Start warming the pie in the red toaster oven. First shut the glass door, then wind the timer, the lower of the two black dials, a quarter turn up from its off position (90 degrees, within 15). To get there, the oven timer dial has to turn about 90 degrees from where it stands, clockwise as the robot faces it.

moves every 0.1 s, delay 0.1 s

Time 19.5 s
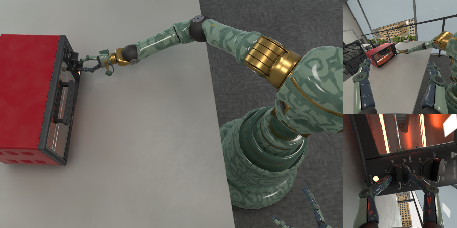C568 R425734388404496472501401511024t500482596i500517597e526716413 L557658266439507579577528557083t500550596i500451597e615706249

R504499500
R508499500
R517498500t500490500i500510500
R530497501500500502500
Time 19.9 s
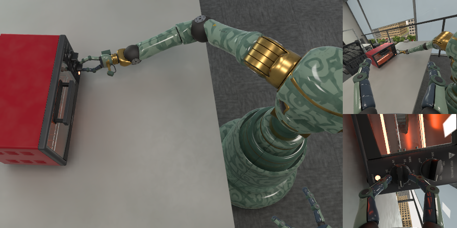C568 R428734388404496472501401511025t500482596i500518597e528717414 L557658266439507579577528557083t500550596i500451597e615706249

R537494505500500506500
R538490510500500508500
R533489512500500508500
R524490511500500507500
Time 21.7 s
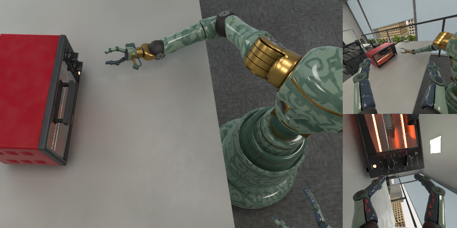C568 R448729394405483472514402511044t500472596i500527597e548722422 L557658266439507579577528557083t500550596i500451597e615706249

hold
hold
hold
hold
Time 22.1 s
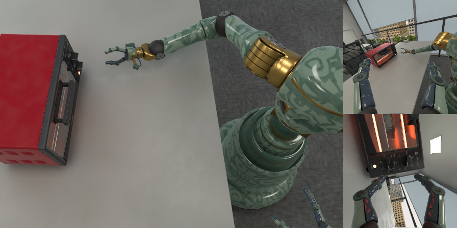C568 R448729394405483472514402511044t500472596i500527597e548722422 L557658266439507579577528557083t500550596i500451597e615706249

done
